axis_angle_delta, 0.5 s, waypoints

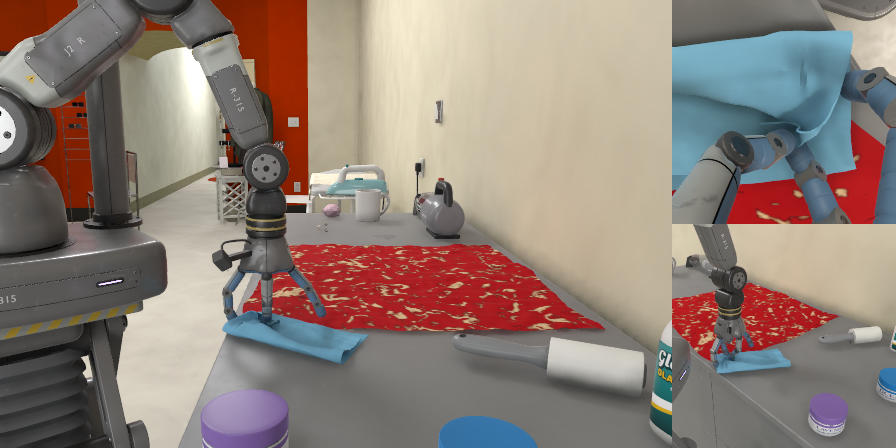R 157 307 20, -2 0 -100, -87 49 2, 0, tips 0 0 121, 49 0 124, 0 9 125, -83 0 118. Camera 846 -82 316, -78 59 -19, 60 80 0

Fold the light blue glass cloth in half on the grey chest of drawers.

position: -1.0 0.1 0.1; rotation: -0.10 -0.22 0.97 1.3; thumb: 0.0 2.4 -2.1; index: 0.0 0.0 0.0; middle: 0.0 -3.9 -3.6; ring: 0.0 0.0 0.0
